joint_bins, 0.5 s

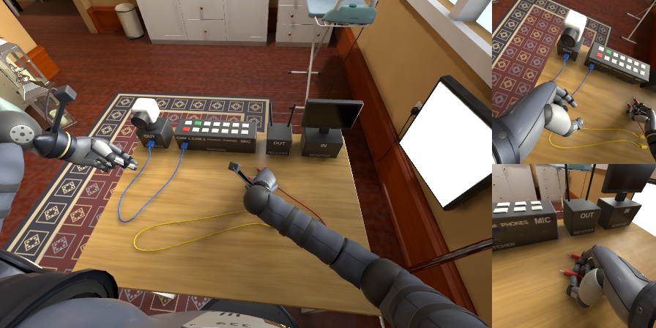R joints 31 6 -69 85 -14 -74 115, 538 64 757, 27 44 -86, 85 -53 0, 0, tips 18 35 106, 19 56 107, 6 44 70, -10 40 62, -21 39 57. L joints -18 49 35 122 74 -90 71, 402 358 963, 3 -73 -68, -63 -54 56, 13, tips 15 -27 124, 15 -67 125, 6 -44 74, -10 -40 66, -21 -39 59. Torso joints 702. Base. Head 12 53. Camera 142 -14 1409, 58 15 -80, 21 -98 -2

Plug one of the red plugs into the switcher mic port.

131 128 133 136 139 117 132 0 128 134 124 129 123 124 128 128 124 128 128 126 127 128 127 128 128 128 128 128 128 128 36 128 128 128 128 128 128 128 128 128 128 128 128 128 128 128 128 128 128 128 128 128
